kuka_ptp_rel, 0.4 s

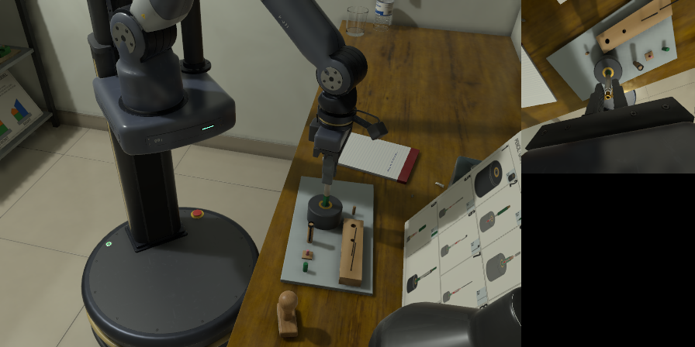R joints -28 45 85 0 49 168, 479 221 130, 0 0 -100, 64 -77 0, 18. Torso joints 513. Base. Camera 1078 -259 716, -69 38 -61, 47 88 1

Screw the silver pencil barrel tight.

PTP_REL {A1 -0.18, A2 -0.04, A3 0.08, A4 -0.56, A5 -0.23, A6 -21.92}
